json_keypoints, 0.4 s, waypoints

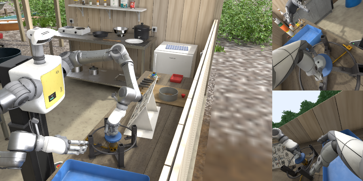R 431 -356 251, 20 84 -50, 97 -23 0, 104, tips 9 -10 133, 25 112 135, 7 113 135, -11 113 131. L 533 -114 149, -6 16 -99, 32 94 14, 30, tips 14 -19 125, 17 -82 127, 7 -49 68, -11 -46 60. Base. Camera 875 -1103 933, -19 87 -45, 97 23 3
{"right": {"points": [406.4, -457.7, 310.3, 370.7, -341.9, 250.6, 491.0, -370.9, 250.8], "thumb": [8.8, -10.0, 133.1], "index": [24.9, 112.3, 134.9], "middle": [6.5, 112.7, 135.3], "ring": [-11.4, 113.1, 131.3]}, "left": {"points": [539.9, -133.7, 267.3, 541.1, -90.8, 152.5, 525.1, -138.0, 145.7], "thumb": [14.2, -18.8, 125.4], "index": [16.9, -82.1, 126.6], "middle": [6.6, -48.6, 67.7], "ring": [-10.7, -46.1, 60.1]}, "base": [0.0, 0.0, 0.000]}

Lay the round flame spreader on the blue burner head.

{"right": {"points": [406.1, -457.5, 310.5, 370.5, -341.9, 250.7, 490.7, -370.8, 250.9], "thumb": [8.8, -9.9, 133.1], "index": [24.9, 112.2, 134.9], "ring": [-11.4, 113.1, 131.4]}, "left": {"points": [540.2, -133.9, 250.7, 538.9, -97.9, 134.9, 527.7, -130.9, 130.1], "thumb": [15.0, -30.6, 123.5], "index": [17.9, -72.0, 124.2], "middle": [6.6, -47.9, 68.3]}, "base": [0.0, 0.1, 0.000]}
